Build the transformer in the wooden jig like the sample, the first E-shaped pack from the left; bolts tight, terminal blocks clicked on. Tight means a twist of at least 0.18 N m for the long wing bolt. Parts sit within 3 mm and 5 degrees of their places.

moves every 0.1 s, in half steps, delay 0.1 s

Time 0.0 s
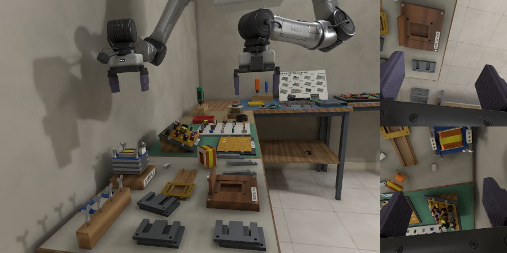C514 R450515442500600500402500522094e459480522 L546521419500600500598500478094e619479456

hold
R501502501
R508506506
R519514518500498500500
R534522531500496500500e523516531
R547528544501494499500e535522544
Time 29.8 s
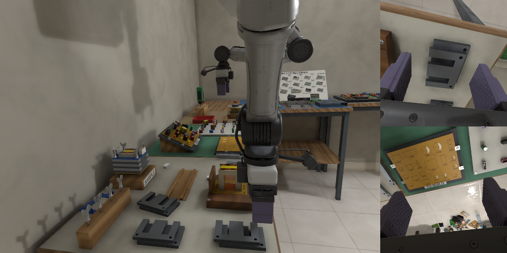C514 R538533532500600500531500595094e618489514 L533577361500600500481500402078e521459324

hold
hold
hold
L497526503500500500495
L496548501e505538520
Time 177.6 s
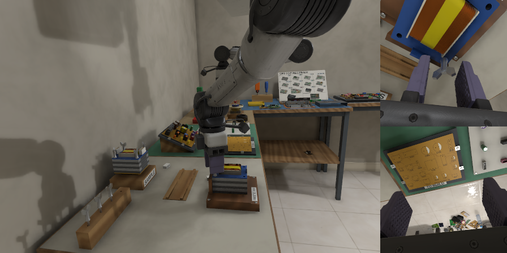C514 R538533532500600500531500595094e618489514 L512570401501600500530500405036e538478338

L500500500499374501500e603514555
L500500500499374501464
L500500500500374500500
L501502501500392500500e585514580
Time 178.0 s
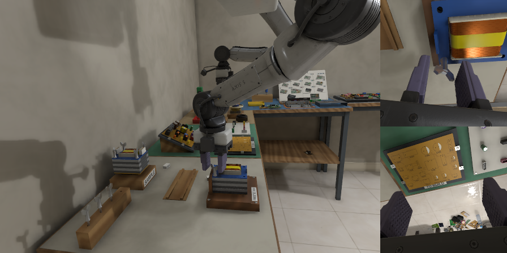C514 R538533532500600500531500595094e618489514 L512570401501600500593499464036e559481349

L501500501499474501500
L497500500500564503500
L499500496500616500500e405484416
L499500499500626500500
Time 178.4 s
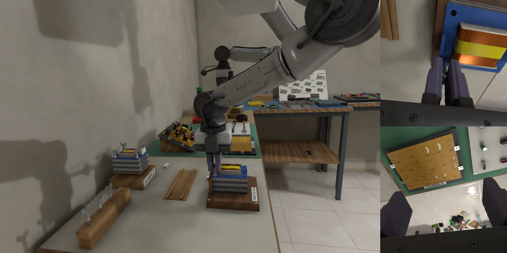C514 R538533532500600500531500595094e618489514 L512570402500600500594500466008e565482355

L499500499500626500500
L499500499500626500500e392486445
L499500499500628500500
L497500500500628500500
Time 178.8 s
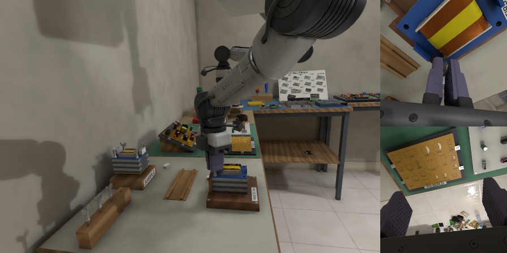C514 R538533532500600500531500595094e618489514 L512570401500600500534500406007e544479341

L497500500500626500500
L497500500500628500500
L497500500500628500500
L496500501500628500500
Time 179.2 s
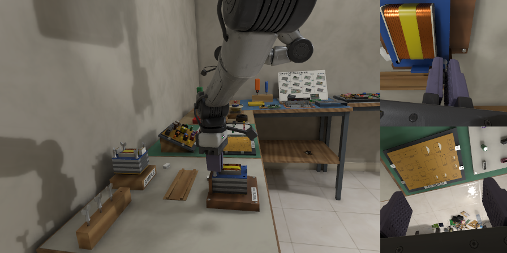C514 R538533532500600500531500595094e618489514 L512570401500600500459500409007e526477336

L497500503500626500500
L497500503500626500500
L499500501500628500500
L500500503501630499500e436492508
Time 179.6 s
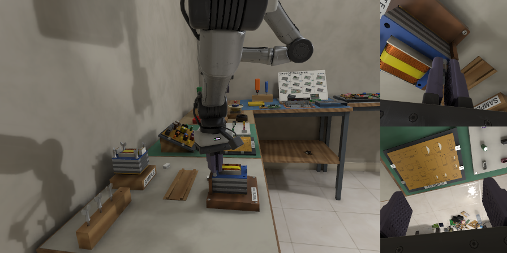C514 R538533532500600500531500595094e618490514 L512570401500600500401500483007e513475335

L500500503501630499500
L500500503500620500500
L501500501500580500500
hold
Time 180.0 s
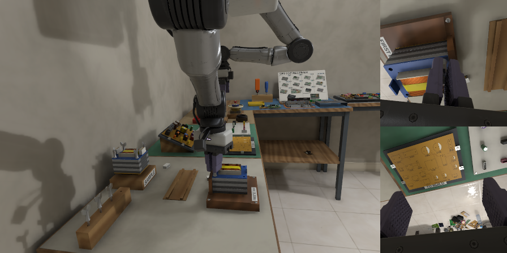C514 R538533532500600500531500595094e618489514 L512570401500600500417500555007e502474337

hold
L501498501501504499500
hold
hold
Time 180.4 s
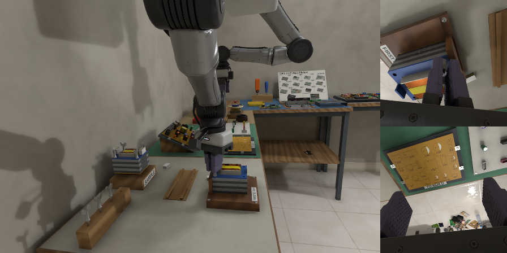C514 R538533532500600500531500595094e618489514 L512570401500600500425500567007e500474337

L501498501500502500529
hold
hold
hold
L500500500
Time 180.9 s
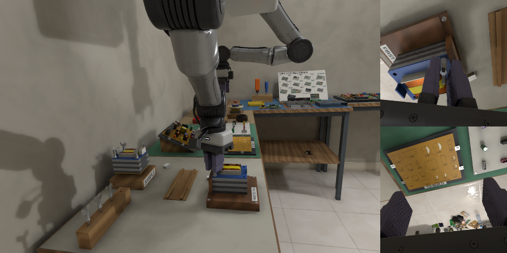C514 R538533532500600500531500595094e618489514 L512570401500600500426500567018e500474338

hold
hold
hold
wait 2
L497480500
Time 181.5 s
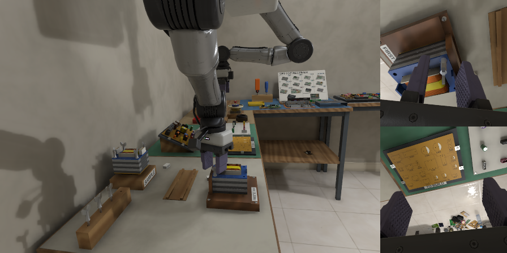C514 R538533532500600500531500595094e618489514 L512570401500600500426500568036e500474338

L487462498500498500500
L461466493500492500500
L432482489500486500500
L408494487500480500500
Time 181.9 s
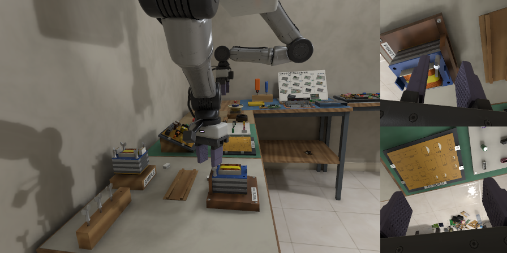C514 R538533532500600500531500595094e618489514 L507564400500600500424500565036e498470335

L396498485500478500500
L390500482500476500500
L389502483500476500500
L389502483500476500500
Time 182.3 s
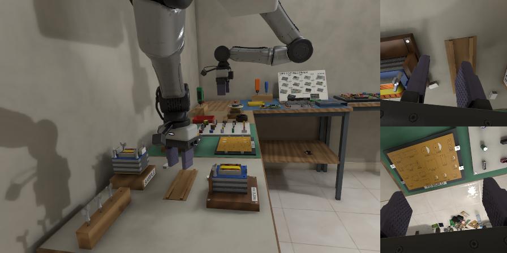C514 R538533532500600500531500595094e618489514 L486564397500600500414500552036e492466335

L389502483500478500500
L390500482501478501500
L392502483500478500500
L392502483500478500500
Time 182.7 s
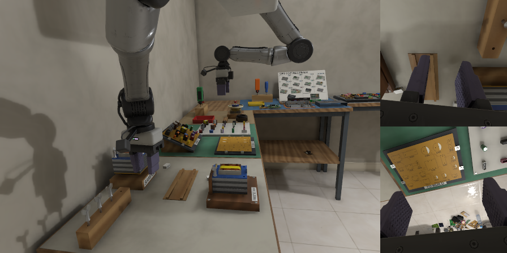C514 R538533532500600500531500595094e618489514 L463564393500600500407500537036e486463336

L396502485500478500500
L414500487500482500500
L438500492500486500500
L466500496
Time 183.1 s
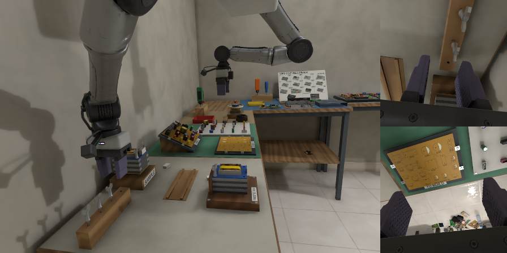C514 R538533532500600500531500595094e618489514 L444564390501600500403501524036e480464340

hold
hold
hold
hold
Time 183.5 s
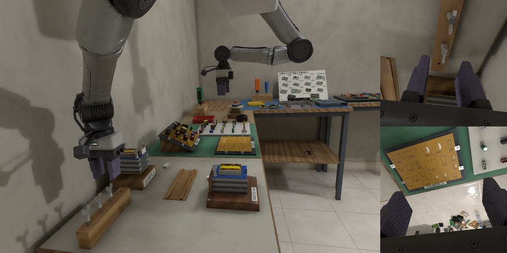C514 R538533532500600500531500595094e618489514 L441564390501600500402500522036e479465341

hold
L501520499499500501482
L500540500
L501550501500500500500
L500544500
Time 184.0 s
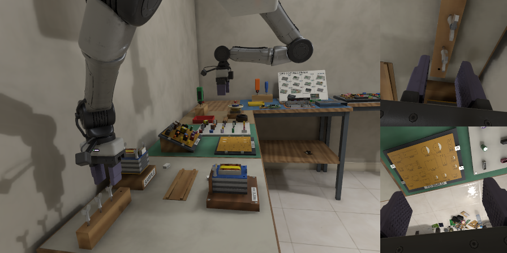C514 R538533532500600500531500595094e618489514 L441570390500600500402500522035e479467343

L499528499
hold
hold
L500498500500500500482
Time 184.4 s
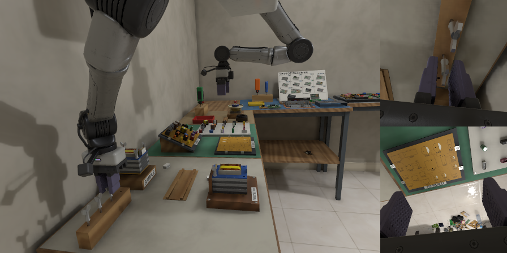C514 R538533532500600500531500595094e618489514 L441575390500600500402500522018e479471346

L500500500e494494500
hold
hold
hold
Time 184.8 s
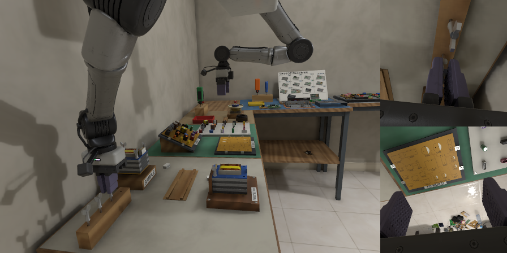C514 R538533532500600500531500595094e618489514 L441575390500600500402500522007e478470346

hold
L501478499
L501454499
L500440500
L507438502500498500500
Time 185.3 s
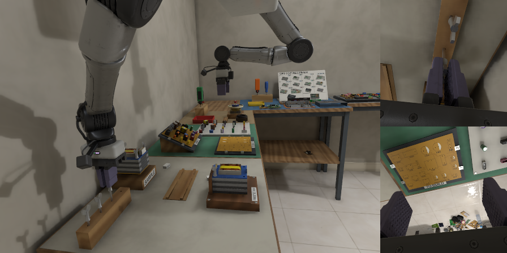C514 R538533532500600500531500595094e618489514 L441569390500600500402500522007e478467344

L531438510500488500500
L558440512500478500500
L586452519500470500500
L601464523503464500500
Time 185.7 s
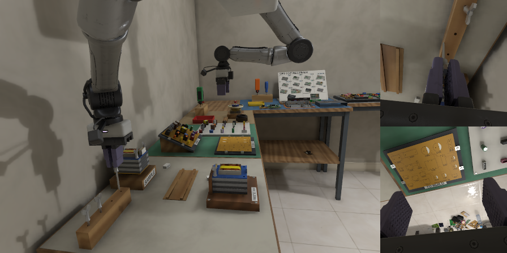C514 R538533532500600500531500595094e618489514 L449556392500600500401500512007e480460337

L609474527503462500500
L612478527500462500500
L612478527500460500500
L611478525500460500500
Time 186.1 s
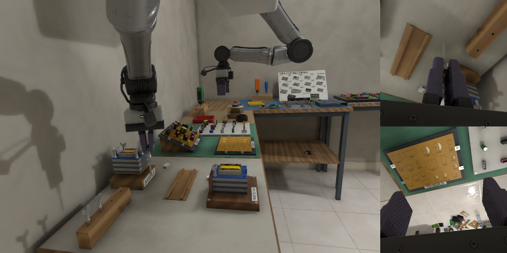C514 R538533532500600500531500595094e618489514 L471550397499600500401499485007e487458332

L611478525500460500500
L611476525500460500500
L609476527500460500500
L608478525501460501500
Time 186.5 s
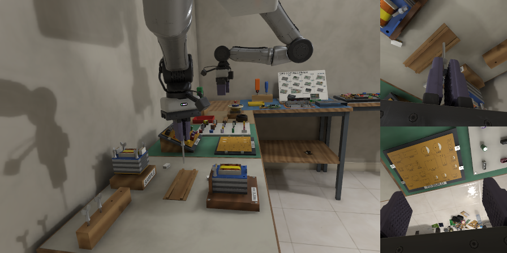C514 R538533532500600500531500595094e618489514 L494545402498600500409499458007e496461330

L609480527501462501500
L611482525500462500500
L611492525500460500500e567540514
L608508525500462500500
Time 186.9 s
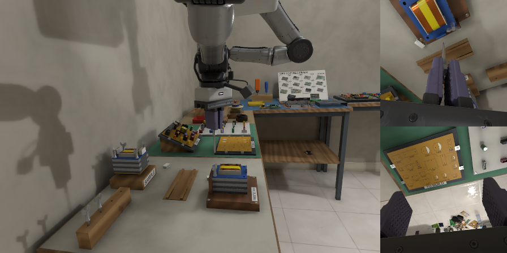C514 R538533532500600500531500595094e618489514 L514542407498600500422498437007e508467331

L594534522500466500500
L576554517500474500500
L545562510500484500500
L520556504
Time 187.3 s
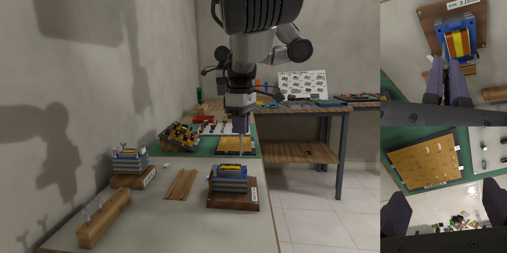C514 R538533532500600500531500595094e618489514 L534549412497600499441498419007e522476335

L503536500500498500500
hold
hold
hold
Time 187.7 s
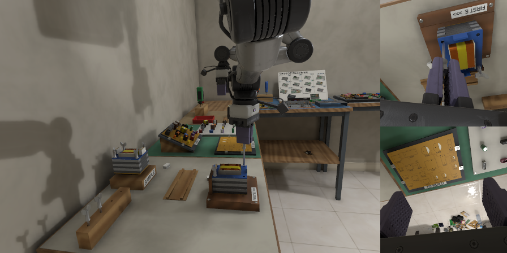C514 R538533532500600500531500595094e618489514 L536555412497600499442498418007e525479338

hold
L497504500501500499500
L496510501503500497500
L496512501503500497500
L500512500
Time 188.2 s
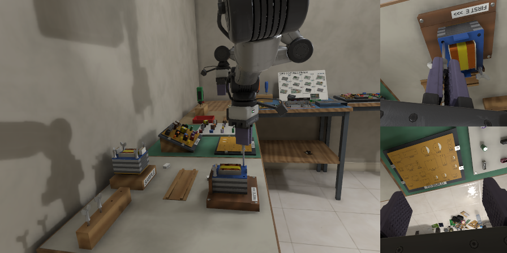C514 R538533532500600500531500595094e618489514 L535556412499600500442499418007e525478338

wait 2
L500500500
hold
L500502500
L500514500
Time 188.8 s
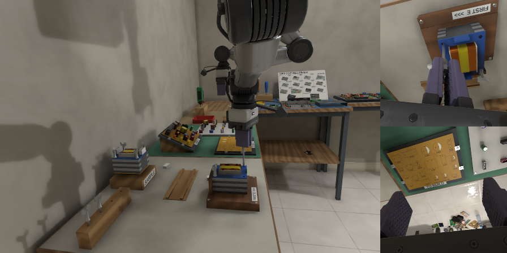C514 R538533532500600500531500595094e618489514 L535558412499600501442500418007e525479338

L500530500
L500538500
L500538500
L500534500
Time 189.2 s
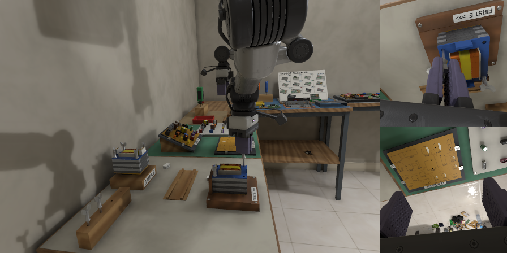C514 R538533532500600500531500595094e618489514 L535563412499600501442500418007e525480339

L500528500
L500522500e493508507
L500514500e493506504
L497508500
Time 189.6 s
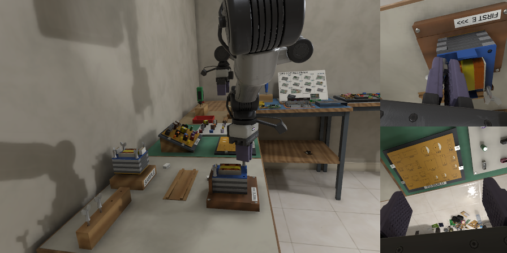C514 R538533532500600500531500595094e618489514 L535569412499600501442500419007e525483342

hold
hold
L499504501500546500500
L497504500500592500500
L497504500500614500500
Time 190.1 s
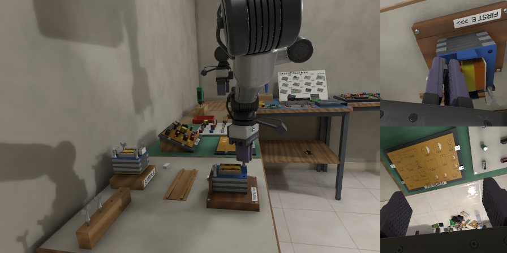C514 R538533532500600500531500595094e618490514 L535569412499600501434500425007e523483342

L497504500500616500500
L497504500500618500500e434506517
L499504501500618500500
L499504501500618500500
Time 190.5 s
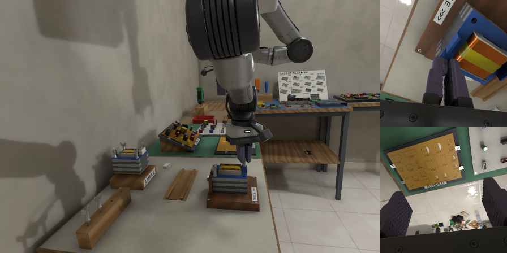C514 R538533532500600500531500595094e618490514 L535569412500600501400500496007e511484344

L499504501500618500500
L499504501500618500500e438504530
L499504501501618499500
L499504501501618499500
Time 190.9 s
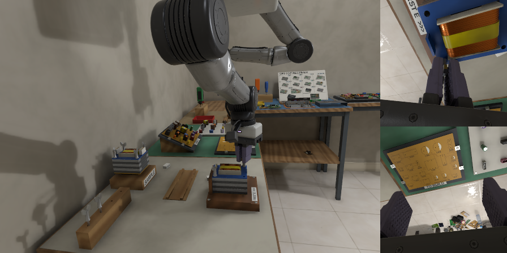C514 R538533532500600500531500595094e618490514 L535569412501600501429500571007e499485349

L499504501500618500500
L499504501501618501500e440506550
L499504501501618501500
L499504501500618500500e463504537
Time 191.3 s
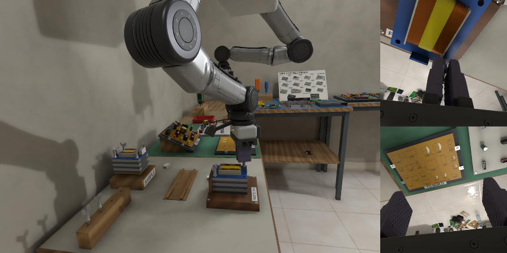C514 R538533532500600500531500595094e618489514 L535569412502600500493500600007e487486357

L499504501500618500500e487504515
L499504501500618500500e497504506
L499504501501618501500e503502500
L499504501501618501500e504502499
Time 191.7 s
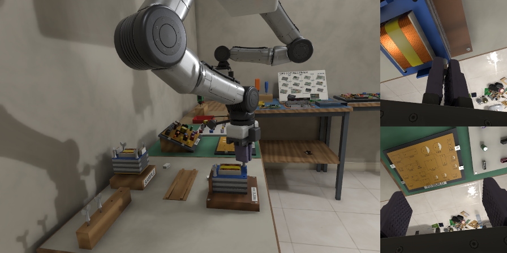C514 R538533532500600500531500595094e618490514 L535569413502600499569500572007e482486362

L499504501500610500500e494502508
L499504501500572500500
hold
hold
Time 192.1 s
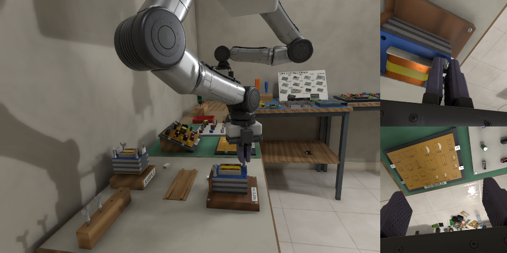C514 R538533532500600500531500595094e618490514 L535570413500600498600500500007e482487363

hold
L497502500501452501529
L499502499503402500500
L499502499504374502500
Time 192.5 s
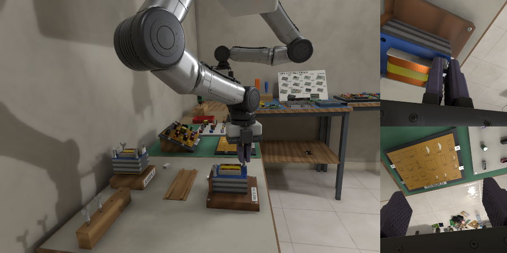C514 R538533532500600500531500595094e618490514 L535570413500600499600500509007e483487362

L499502499501372501500
L500502500500372500500
L500500500500374500500
L500500500500374500500
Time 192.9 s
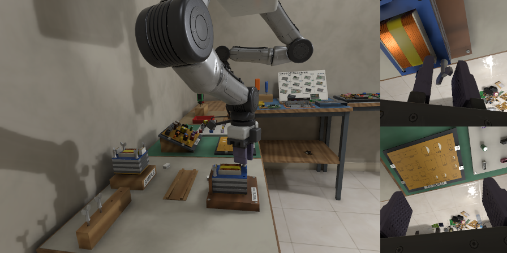C514 R538533532500600500531500595094e618490514 L535570413500600500556500583031e496486351

L501498499500374500500
L500500500500374500500
L501500501500374500500
L500500500499374501500
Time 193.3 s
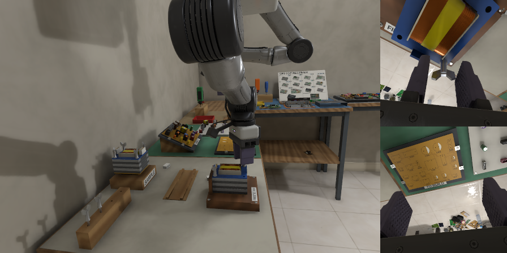C514 R538533532500600500531500595094e618490514 L535570412501600500470500595036e509484345

L501500501499374501474
L500500500500374500500e561494489
L500500500500390500500
L499500499500474500500
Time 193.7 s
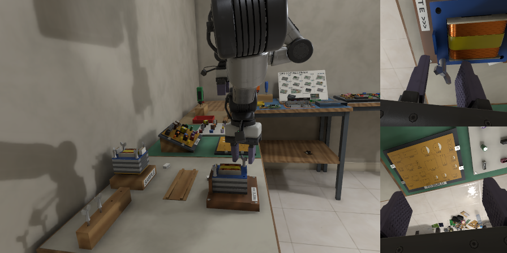C514 R538533532500600500531500595094e618490514 L535570413500600500407500536036e522483342

L501500501501564501500
L496500501501616501500
L499500501500626500500
L499500501500628500497
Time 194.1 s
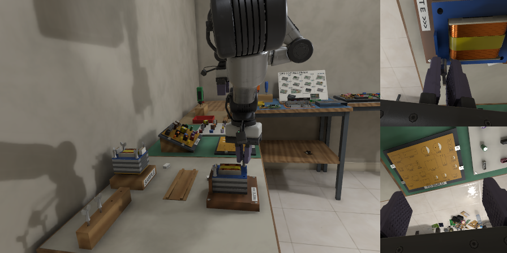C514 R538533532500600500531500595094e618489514 L535570412500600500416500554011e519484343

L499500501500628500500
L499500501500628500500
L499500501500628500500e431506529
L499500501500628500500
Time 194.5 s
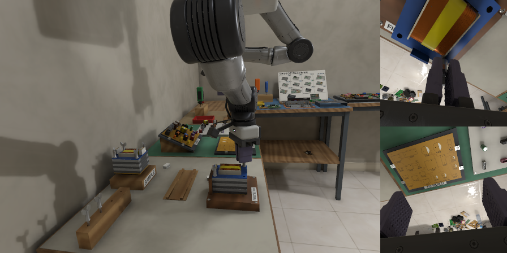C514 R538533532500600500531500595094e618489514 L535570412500600500479500598008e506485346

L499500501500628500500
L499500501500628500505
L499500501500628500500
L499500501501626499500
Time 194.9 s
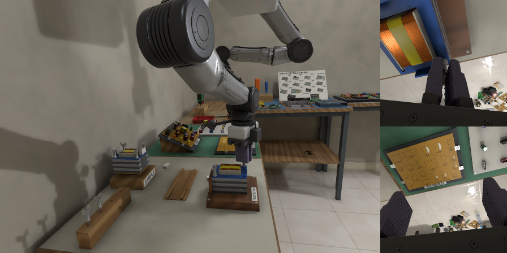C514 R538533532500600500531500595094e618490514 L535570412500600500572500569008e493486353

L499500501501618499500
L499500499500578500497
hold
L499500499500506500500
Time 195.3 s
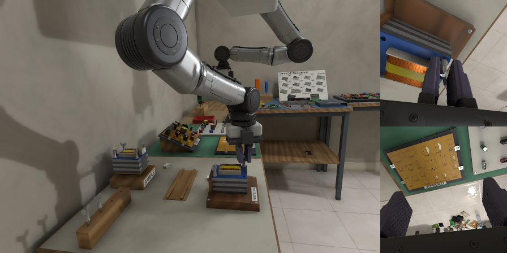C514 R538533532500600500531500595094e618490514 L535570413500600500600500500013e483486362

L497500500500500500500
hold
hold
L500500500500450500526
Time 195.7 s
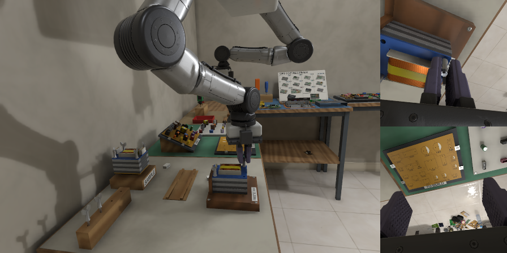C514 R538533532500600500531500595094e618490514 L535570412500600500600500497010e482486362

L500500500500400500500
L500500500500374500500
L499500501500374500500
L500500500500374500500
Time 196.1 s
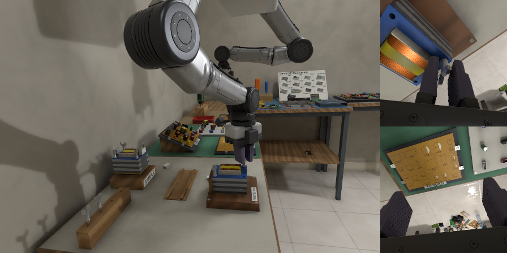C514 R538533532500600500531500595094e618490514 L535570413500600500586500551021e490486355

L501500499500374500500
L501500499499374501500
L500500500499374501500e556496475
L500500500500374500500
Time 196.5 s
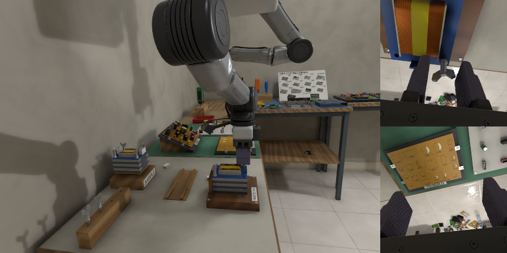C514 R538533532500600500531500595094e618490514 L535570412501600500514500599036e503485348

L500500500501374501500
L500500500500374500500
L501500501500374500500
L500500503500374500500
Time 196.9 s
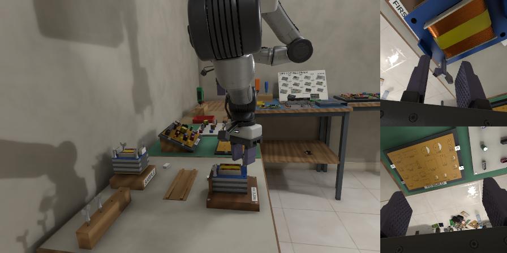C514 R538533532500600500531500595094e618490514 L535570412500600500431500573036e516484343

L500500500499374501500
L501500499499374501500
L500500500500374500500e571492500
L500500500500374500500
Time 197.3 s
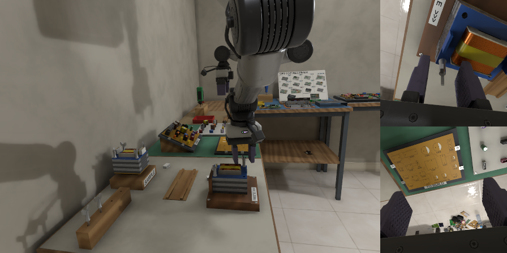C514 R538533532500600500531500595094e618490514 L535570413500600500400500491036e530483342

L499500501500374500500
L501500501500376500500
L501500501499376501500
L500498500499374501500e599488533
